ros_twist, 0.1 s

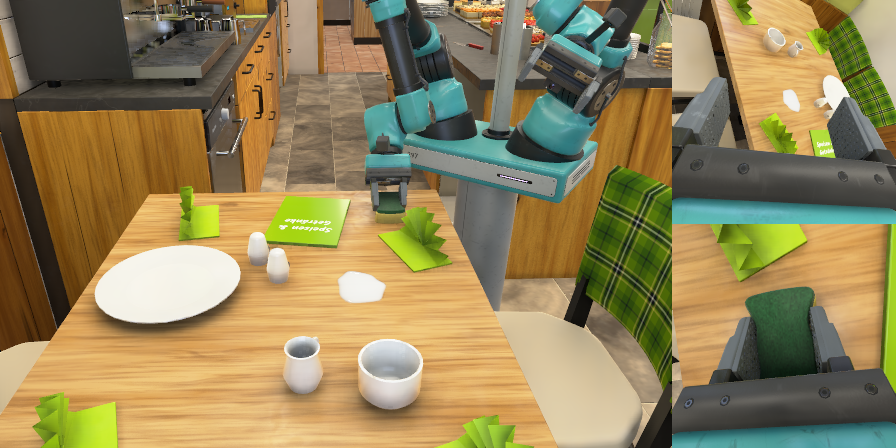R 501 -20 810, 54 44 -72, 63 -78 0, 47. L 463 269 1091, 95 8 -29, 20 -88 43, 94. Camera 1418 538 1305, -71 -54 -45, -60 80 -1

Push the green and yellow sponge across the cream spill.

right_twist: {linear: {x: 0.000, y: 0.000, z: 0.000}, angular: {x: 0.00, y: 0.00, z: 0.00}}
right_gripper: {position: 0.044}
left_twist: {linear: {x: 0.000, y: 0.000, z: 0.000}, angular: {x: 0.00, y: 0.00, z: 0.00}}
left_gripper: {position: 0.094}
